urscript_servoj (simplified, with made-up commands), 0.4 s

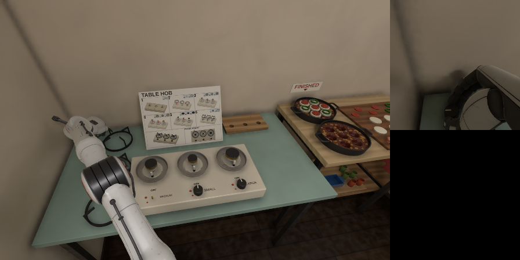R joints -28 55 54 -42 35 80, 886 398 28, 26 45 -86, 88 -48 1, 28, tips 22 42 176, 33 90 178, 9 91 177, -14 57 88, -30 57 79. Torso joints 373. Base. Camera 9 -21 762, 73 -15 -67, -21 -98 0
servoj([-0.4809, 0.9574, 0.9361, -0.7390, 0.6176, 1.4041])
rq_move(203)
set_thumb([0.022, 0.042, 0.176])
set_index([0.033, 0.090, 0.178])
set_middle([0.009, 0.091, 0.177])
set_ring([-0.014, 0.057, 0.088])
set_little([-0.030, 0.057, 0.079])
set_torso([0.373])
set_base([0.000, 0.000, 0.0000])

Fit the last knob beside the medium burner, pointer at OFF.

servoj([-0.4851, 0.8736, 0.9218, -0.7207, 0.7330, 1.3249])
rq_move(231)
set_thumb([0.021, 0.047, 0.175])
set_index([0.033, 0.088, 0.178])
set_middle([0.009, 0.086, 0.176])
set_ring([-0.014, 0.058, 0.082])
set_little([-0.030, 0.058, 0.074])
set_base([0.000, 0.000, -0.0001])
